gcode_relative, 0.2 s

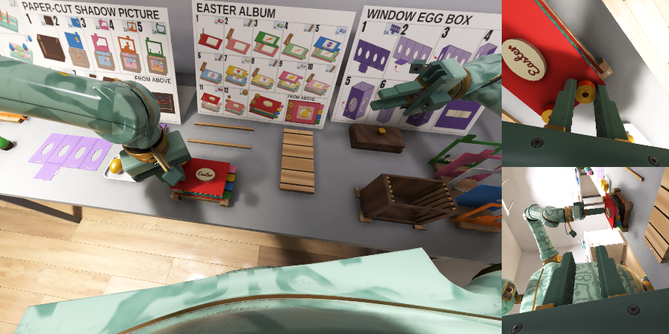R 452 -327 199, -4 99 -12, 14 -12 -98, 24. L 387 143 78, 0 0 -100, -36 93 0, 21. Base. Head -7 60. Camera 164 -9 480, 49 -6 -87, -13 -99 0

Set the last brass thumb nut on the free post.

T2 G91 G1 X0.0 Y0.0 Z0.0 A0.0 B0.0 C-23.6 S0.3
